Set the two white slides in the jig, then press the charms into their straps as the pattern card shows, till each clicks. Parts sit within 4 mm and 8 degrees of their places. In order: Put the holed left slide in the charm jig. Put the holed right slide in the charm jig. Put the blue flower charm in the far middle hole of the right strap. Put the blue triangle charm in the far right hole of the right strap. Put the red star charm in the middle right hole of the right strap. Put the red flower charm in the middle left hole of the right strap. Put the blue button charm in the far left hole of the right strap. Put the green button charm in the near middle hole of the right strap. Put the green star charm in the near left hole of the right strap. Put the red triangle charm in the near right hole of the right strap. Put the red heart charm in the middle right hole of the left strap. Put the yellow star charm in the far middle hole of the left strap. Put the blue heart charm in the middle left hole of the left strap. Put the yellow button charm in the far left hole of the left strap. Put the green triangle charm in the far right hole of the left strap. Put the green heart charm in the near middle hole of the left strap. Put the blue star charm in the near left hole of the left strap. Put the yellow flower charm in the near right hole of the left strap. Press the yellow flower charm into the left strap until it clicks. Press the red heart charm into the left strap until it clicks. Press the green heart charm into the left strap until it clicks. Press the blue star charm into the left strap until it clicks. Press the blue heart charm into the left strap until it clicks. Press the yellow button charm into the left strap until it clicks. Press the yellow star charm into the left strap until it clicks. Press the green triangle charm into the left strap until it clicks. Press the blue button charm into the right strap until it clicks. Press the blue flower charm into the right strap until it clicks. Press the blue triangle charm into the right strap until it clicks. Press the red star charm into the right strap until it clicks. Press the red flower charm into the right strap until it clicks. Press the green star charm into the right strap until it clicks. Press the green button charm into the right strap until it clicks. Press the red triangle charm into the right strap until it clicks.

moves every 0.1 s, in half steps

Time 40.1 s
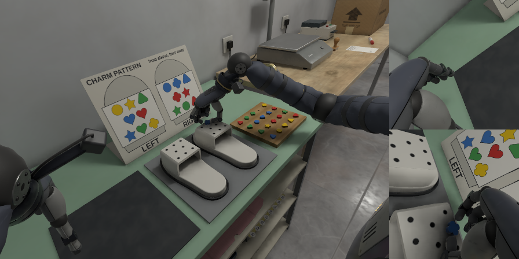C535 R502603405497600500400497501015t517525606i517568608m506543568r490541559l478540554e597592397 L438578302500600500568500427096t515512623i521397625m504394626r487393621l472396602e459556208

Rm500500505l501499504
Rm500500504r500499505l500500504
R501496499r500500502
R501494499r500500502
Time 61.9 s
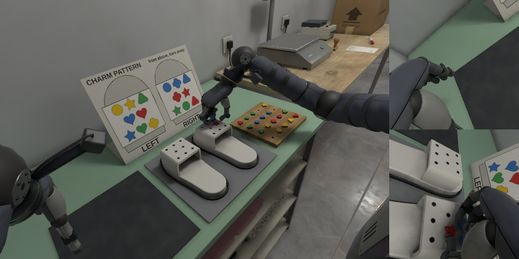C535 R510599401497600499407497464016t517525607i517569607m506544573r490541565l479539559e599591398 L437578302500600500568500427096t515512623i521397625m504394626r487393621l472396602e459556208

R532476511500504500500r500499501
R556488521500510500500r500499501
R580502529500518500500
R591510532500522500500
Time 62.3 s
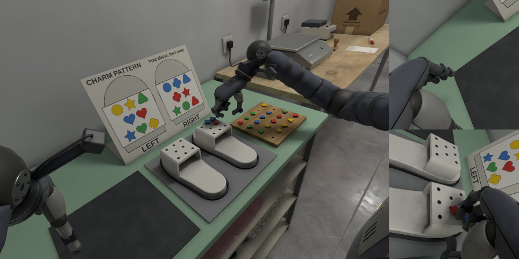C535 R523598406497600499404497473016t517525607i517569607m506544574r490540566l478539559e609591399 L437578302500600500568500427096t515512623i521397625m504394626r487393621l472396602e459556208

R595516533500522500500
R594520532499522499500
R594524532499522499500
R593526533500522500500e608488480
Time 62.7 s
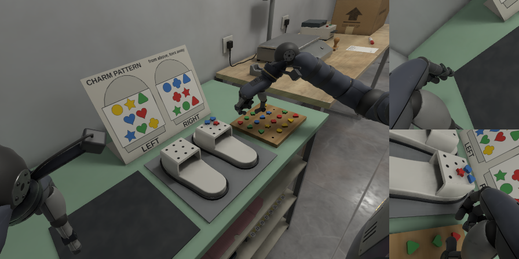C535 R544602412497600500401497490016t517525607i517569607m506544574r490540566l478539559e632592397 L437578302500600500568500427096t515512623i521397625m504394626r487393621l472396602e459556208

R591530532500524500500
R587532530500524497500
R576532527500522497500
R559530521500520500500
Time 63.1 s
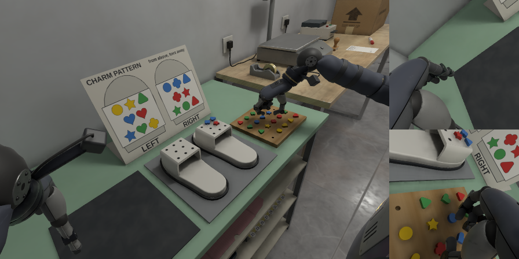C535 R561609418497600500400497507016t517525607i517569607m506544574r490540566l478539559e654587390 L438577302500600500568500427096t515512623i521397625m504394626r487393621l472396602e459556208

R541528514500516500500
R523522506500510500500
R508512503
R501504501
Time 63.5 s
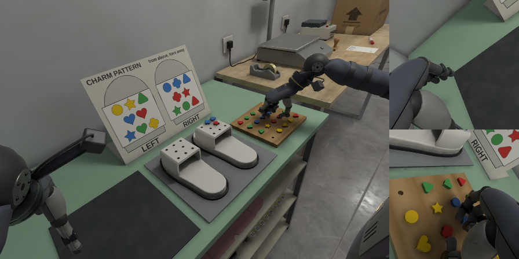C535 R566613420497600500401497513016t517525607i517569607m506544574r490540566l478539559e661584387 L438578302500600500568500427096t515512623i521397625m504394626r487393621l472396602e459556208

hold
hold
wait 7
R500510500
R500522500
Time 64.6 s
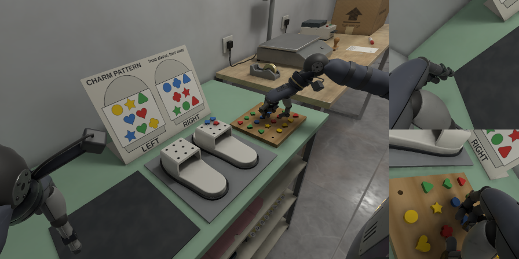C535 R566613420497600500401497513016t517525607i517569607m506544574r490540566l478539559e661584387 L438578302500600500568500427096t515512623i521397625m504394626r487393621l472396602e459556208

R500526500
R500520500
R500512500
R500508500
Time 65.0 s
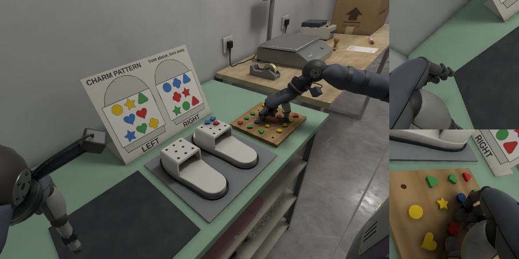C535 R566618420497600500401497513016t517525607i517569607m506544574r490540566l478539559e661585386 L438578302500600500568500427096t515512623i521397625m504394626r487393621l472396602e459556208

hold
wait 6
Rt500503500i500497500
Rt501505500i501495500
hold
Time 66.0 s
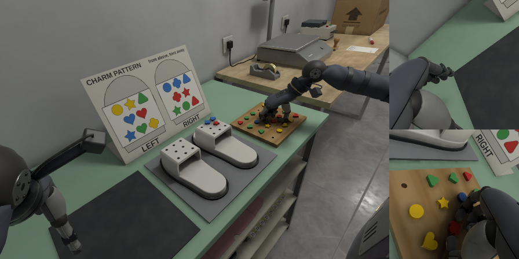C535 R566618420497600500401497513013t517527606i517567607m506544574r490540566l478539559e661585386 L438578302500600500568500427096t515512623i521397625m504394626r487393621l472396602e459556208

Ri500495500
Ri500495500
Rt500501500i500495500
Rt500502500i500498500
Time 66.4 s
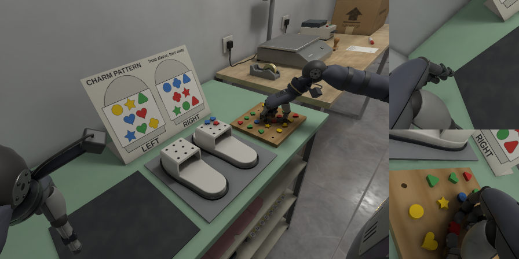C535 R565618420497600500401497513007t518530606i518561608m506544574r490540566l478539559e662585386 L437578302500600500568500427096t515512623i521397625m504394626r487393621l472396602e459556208

Rt500500499i500499499
Rt500502499i501498499m500500497r500500497l501501498
Rt500501499
Rt500503499i500496499m500500497r500500497l501500497
R500496500i500496499m500500497r500500497l500500498
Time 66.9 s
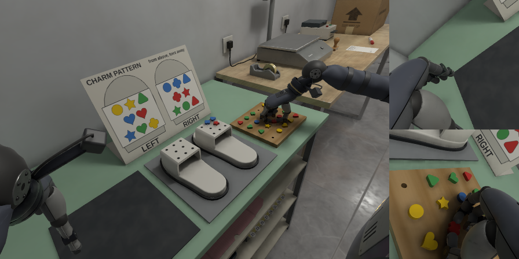C535 R566618420497600500401497513007t518531606i518561608m506544571r490540563l479540557e662585386 L438578302500600500568500427096t515512623i521397625m504394626r487393621l472396602e459556208

R500492500m500500497l500500498
R500486500m500500497r500500497l500500498
R499482499m500500497r500501498l500501498
R487474495
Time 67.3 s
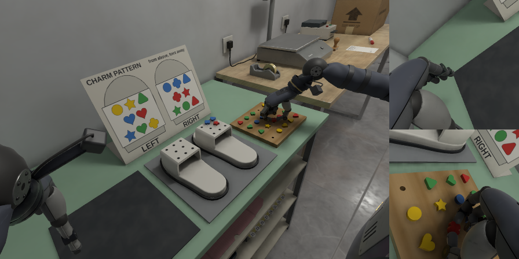C535 R565616420497600500401497513006t518532606i518561608m506544568r490540560l479540555e661585386 L438578302500600500568500427096t515512623i521397625m504394626r487393621l472396602e459556208

R473468490
R451464481i501495498m500500499r500501499l500501499
R433460473
R420458469
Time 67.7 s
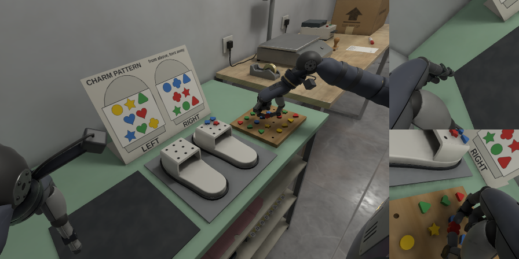C535 R556608416497600500401497513006t518532606i518561608m506544566r490542559l478541553e651589391 L438577302500600500568500427096t515512623i521397625m504394626r487393621l472396602e459556208

R414458466
R413460464
R412462463
R410466464
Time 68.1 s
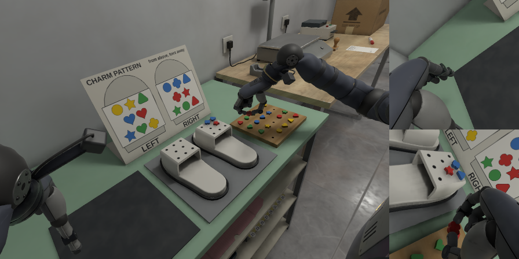C535 R537600409498600500401498513006t518532606i518561608m506544566r490542559l478541553e630592398 L438578302500600500568500427096t515512623i521397625m504394626r487393621l472396602e459556208

R410470464
R409474463
R409478463
R417488466
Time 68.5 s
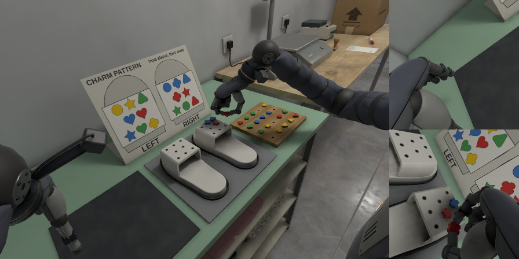C535 R519594402498600500401498513006t518532606i518561608m506544566r490542559l478541553e608590400 L437578302500600500568500427096t515512623i521397625m504394626r487393621l472396602e459556208

R427498470
R450510479
R473518490
R490514496
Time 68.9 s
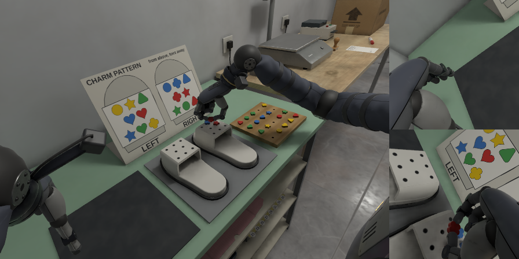C535 R505595397498600500401498513006t518532606i518561608m506544566r490542559l478541553e598590398 L437578302500600500568500427096t515512623i521397625m504394626r487393621l472396602e459556208

hold
R500502500
hold
hold
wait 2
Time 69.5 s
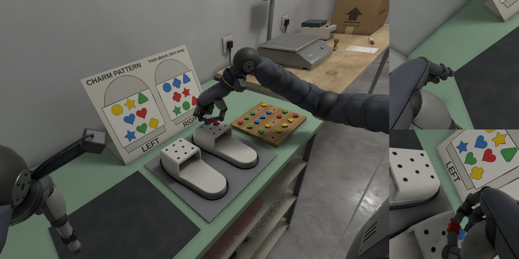C535 R505596397497600500401497513006t518532606i518561608m506544566r490542559l478541553e598591398 L437578302500600500568500427096t515512623i521397625m504394626r487393621l472396602e459556208

hold
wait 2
R501510501500494500500
R501522501500490500500
R501522501500492500500
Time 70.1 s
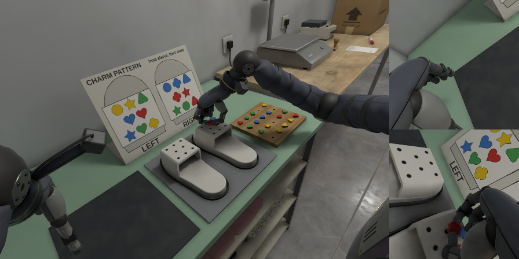C535 R505599397497600500400497509006t518532606i518561608m506544566r490542559l478541553e598592398 L437578302500600500568500427096t515512623i521397625m504394626r487393621l472396602e459556208

R501518501
R500514500
R499514499
hold
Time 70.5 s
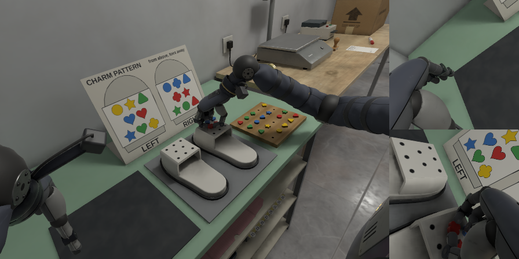C535 R505602397497600500400497508006t518532606i518561608m506544566r490542559l478541553e599594397 L437578302500600500568500427096t515512623i521397625m504394626r487393621l472396602e459556208

hold
hold
hold
hold
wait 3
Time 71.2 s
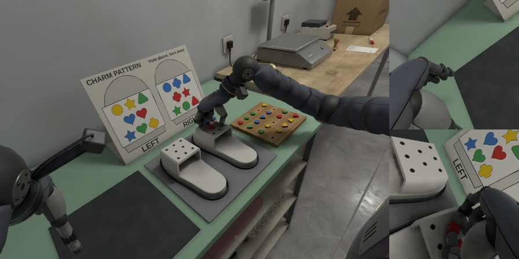C535 R505602397497600500400497508006t518532606i518561608m506544566r490542559l478541553e599594397 L437578302500600500568500427096t515512623i521397625m504394626r487393621l472396602e459556208

Rt500501500i501496498
R501500501i500498499
R501502501t500499500i500501500
Rt500498500i500502500
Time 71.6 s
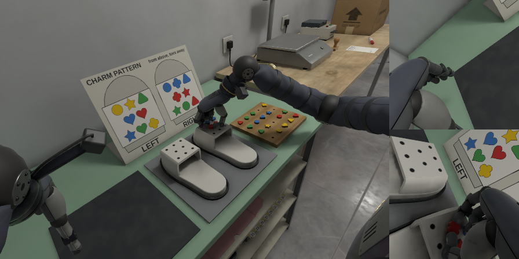C535 R505602397497600500400497508007t518531607i518562608m506544566r490542559l478541553e600594397 L437578302500600500568500427096t515512623i521397625m504394626r487393621l472396602e459556208

Rt500496501i500503500
Rt499495500i499504500
Rt499495500i499506500m500500503r500500502l500500502
Rt499497499m500500506r500500503l500500503
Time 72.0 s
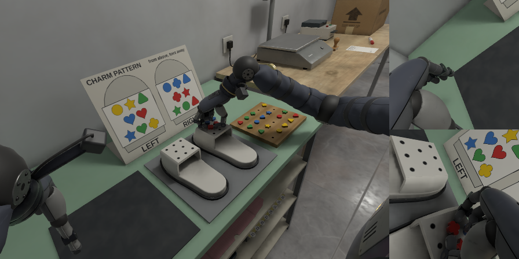C535 R505603397497600500400497508014t517526607i517567608m506544566r490542559l478541553e600594397 L437578302500600500568500427096t515512623i521397625m504394626r487393621l472396602e459556208

Rm500500506r500500504l501498505
Ri500500499m500500505r500500503l501498503
Rl500500502
R500496500m500500502r500500502l500500502
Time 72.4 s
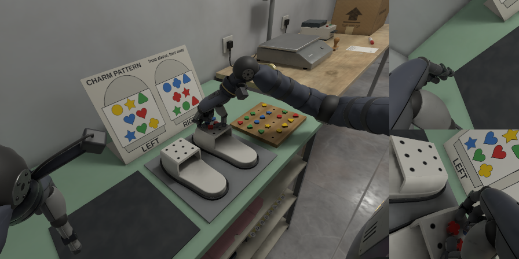C535 R505603397497600500400497508016t517525606i517569608m506544573r490541563l479540558e600594397 L437578302500600500568500427096t515512623i521397625m504394626r487393621l472396602e459556208

R500492500
R500482500
R503474500r500499501l501499501
R518468507
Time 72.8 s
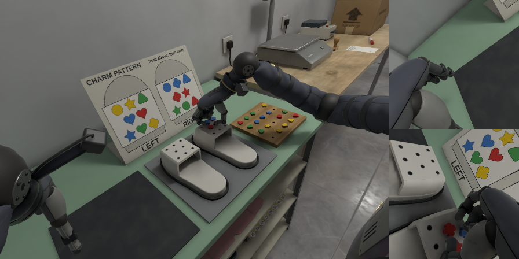C535 R505599397497600500400497508016t517525606i517569607m506544574r490541565l479540560e599592397 L437578302500600500568500427096t515512623i521397625m504394626r487393621l472396602e459556208

R539468521r500499501
R566486537500498500500
R584510547500496500500
R591526551
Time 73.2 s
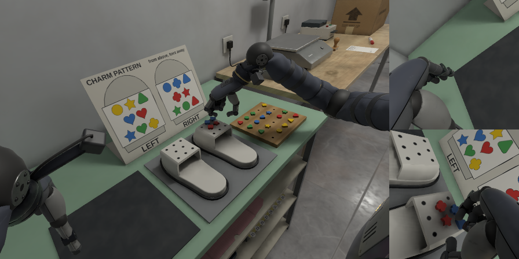C535 R518596404497600501400497507016t517525606i517569607m506544574r490540566l479539560e610591399 L437578302500600500568500427096t515512623i521397625m504394626r487393621l472396602e459556208

R591534551499496499500
R591540549
R587544547500498500500
R580544543500496500500
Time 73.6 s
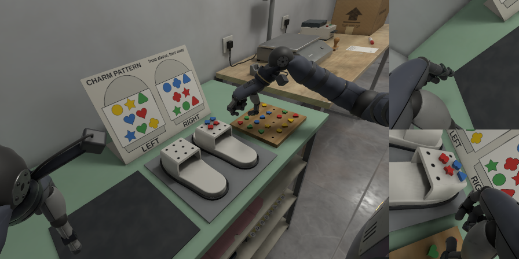C535 R537605414497600500400497505016t517525606i517569607m506544574r490540566l479539560e631593397 L437578302500600500568500427096t515512623i521397625m504394626r487393621l472396602e459556208

R570540538
R552534531500498500500
R534526521
R517514509
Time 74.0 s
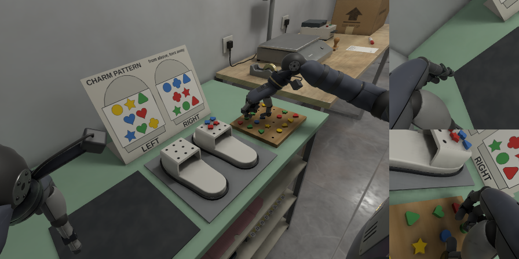C535 R549612420497600500400497503016t517525606i517569607m506544574r490540566l479539560e643593393 L438577302500600500568500427096t515512623i521397625m504394626r487393621l472396602e459556208

hold
hold
hold
hold
hold
R500500500
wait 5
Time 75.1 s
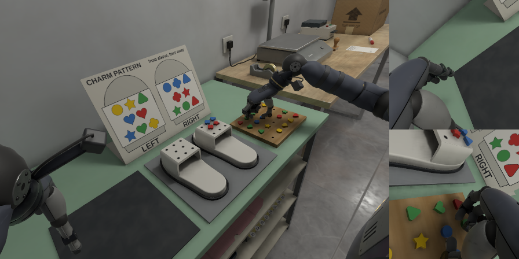C535 R550613421497600500400497503016t517525606i517569607m506544574r490540566l479539560e643593393 L438578302500600500568500427096t515512623i521397625m504394626r487393621l472396602e459556208

R500512500
R500522500
R501526499
R500520500
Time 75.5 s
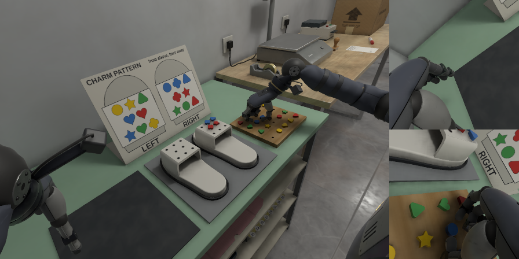C535 R550617421497600500400497503016t517525606i517569607m506544574r490540566l479539560e644594392 L438578302500600500568500427096t515512623i521397625m504394626r487393621l472396602e459556208

R500512500
R500508500
hold
hold
hold
Rt500500501
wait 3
Rt500503500i500497500
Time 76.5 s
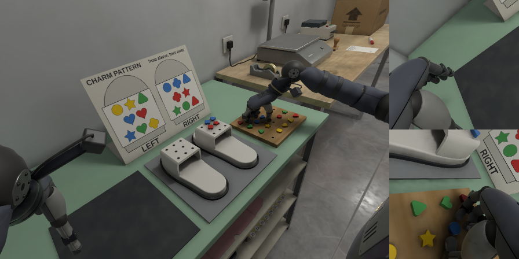C535 R550618421497600500400497503016t517525606i517569607m506544574r490540566l479539560e644594392 L438578302500600500568500427096t515512623i521397625m504394626r487393621l472396602e459556208

Rt500505500i500495500
hold
Ri501495500
Ri501495500
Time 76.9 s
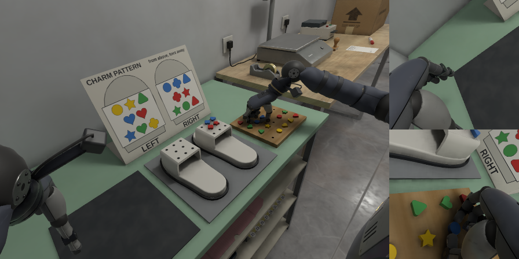C535 R550618421497600500400497503009t517530606i518563608m506544574r490540566l479539560e644594392 L438578302500600500568500427096t515512623i521397625m504394626r487393621l472396602e459556208

Rt501502500i501495500
Rt501499500i499500500
Rt500501499i500499499m500500499r500500499l500500499
Ri500498498m500500497r500500497l500500497
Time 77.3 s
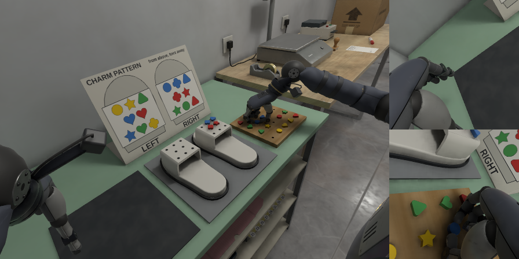C535 R550618421497600500400497503008t517530606i518562608m507544574r490540565l479539560e644594392 L437578302500600500568500427096t515512623i521397625m504394626r487393621l472396602e459556208

Rt500503499i501496499
Rm500500497r500500497l501500497
R500496500m500500497r500500497l501501497
R500492500t500503499i500496499m500500497
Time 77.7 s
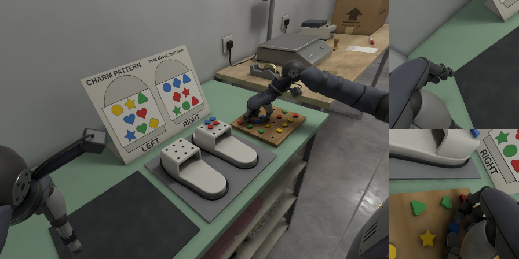C535 R550618421497600500400497503006t518531606i518561608m507544570r490540561l479539556e644594392 L438578302500600500568500427096t515512623i521397625m504394626r487393621l472396602e459556208

R500486500t500502499m500500497r500501497l500500498
R500482500m500500497l500501498
R496474498500506500500
R490466496500512500500
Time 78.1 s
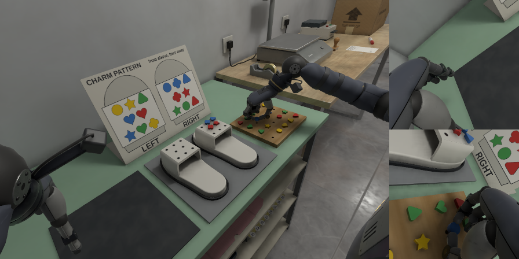C535 R549613421497600500400497506006t518531606i518561608m507544566r490541559l479540554e643593393 L438578302500600500568500427096t515512623i521397625m504394626r487393621l472396602e459556208

R476460490500524500500i501495498m500500499r499501499
R462456484500534500500
R447456476500538500500
R437458472500538500500
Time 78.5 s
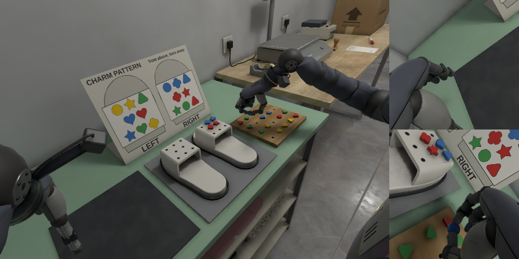C535 R540604417497600501405497530006t518531606i518561608m507544566r490542558l479541553e636592396 L438577302500600500568500427096t515512623i521397625m504394626r487393621l472396602e459556208

R431464469500538500500
R430468467500538500500
R427472467500540500500
R426474469500540500500
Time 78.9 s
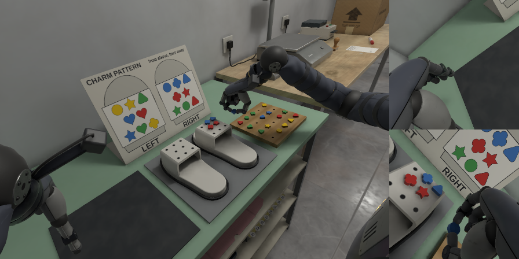C535 R525597410498600501417498556006t518531606i518561608m507544566r490542558l479541553e617592399 L438577302500600500568500427096t515512623i521397625m504394626r487393621l472396602e459556208

R424478467500538500500
R426482466500538500500
R427486467500538500500
R429490469500538500500
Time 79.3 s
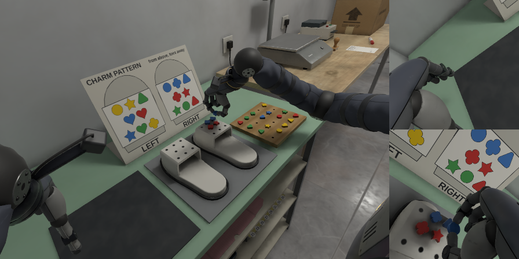C535 R509594404498600501436498577006t518531606i518561608m507544566r490542558l479541553e595590397 L437578302500600500568500427096t515512623i521397625m504394626r487393621l472396602e459556208

R437498472501538499500
R450506476503538500500
R465512484501530501500
R480514491500520500500
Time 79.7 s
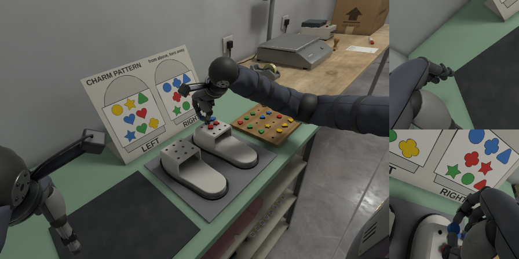C535 R499595399499600502457497590006t518531606i518561608m507544566r490542558l479541553e579588392 L437578302500600500568500427096t515512623i521397625m504394626r487393621l472396602e459556208

R492510497500510500500
R499504499
hold
hold
hold
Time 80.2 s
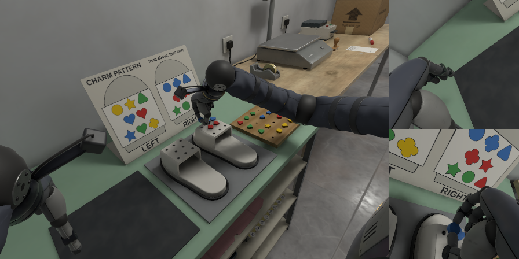C535 R498596399499600503460497592006t518531606i518561608m507544566r490542558l479541553e577588391 L437578302500600500568500427096t515512623i521397625m504394626r487393621l472396602e459556208

hold
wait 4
R501512501
R500522503
R500522503
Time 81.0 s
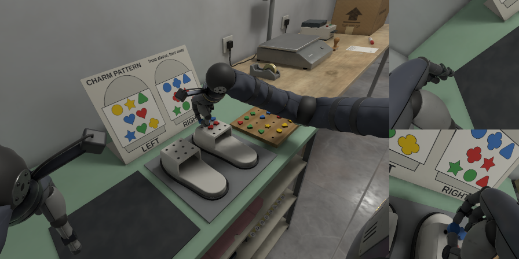C535 R498599399499600502460497591006t518531606i518561608m507544566r490542558l479541553e578590391 L437578302500600500568500427096t515512623i521397625m504394626r487393621l472396602e459556208

R501518501
R500516500
R500512500
R500506500
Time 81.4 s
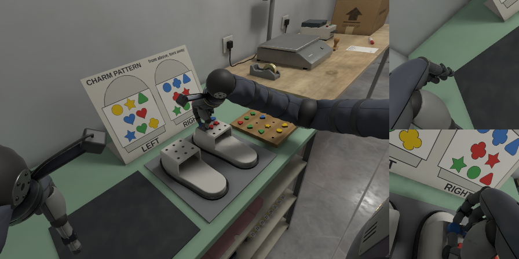C535 R498602400499600503460497591006t518531606i518561608m507544566r490542558l479541553e579592391 L437578302500600500568500427096t515512623i521397625m504394626r487393621l472396602e459556208

hold
R500502500
hold
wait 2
Rt499501499i501495497
